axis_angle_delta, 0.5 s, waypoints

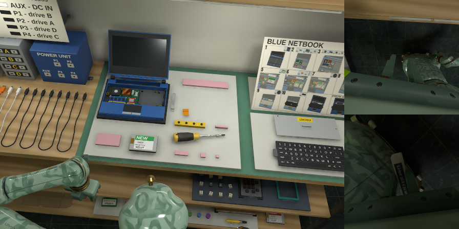R 228 -48 300, -24 15 -96, 83 -49 -28, 22. L 422 271 777, 1 -1 -100, -18 -98 1, 29. Base. Camera 29 -35 1842, 60 3 -80, 9 -100 3

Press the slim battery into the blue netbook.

right position: 5.9 -9.8 10.9; rotation: -0.18 -0.46 0.87 7.7; gripper: 0.0
left position: 0.0 0.0 0.0
base: 0.0 0.0 0.0
